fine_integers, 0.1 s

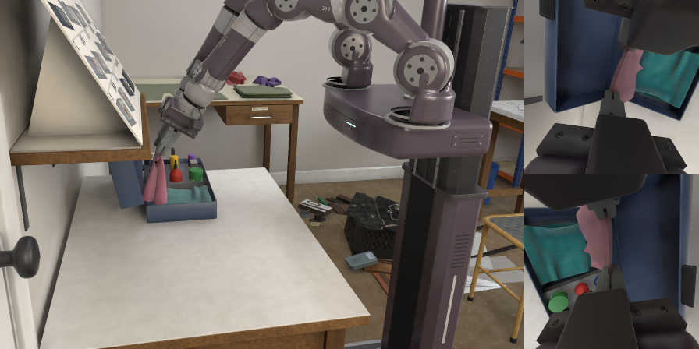R 561 -248 167, 52 20 -83, 85 0 53, 6. L 561 -148 184, 52 -20 -83, -85 -1 -53, 2. Base. Camera 612 1099 574, -23 -91 -35, -97 23 3
56109,-24848,16655,19152,20222,7683,611,56129,-14782,18440,-19221,20232,-7577,208,0,0,0

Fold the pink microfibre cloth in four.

56038,-24676,16643,19151,20227,7680,521,56168,-14696,18428,-19222,20224,-7588,149,-21,-9,0
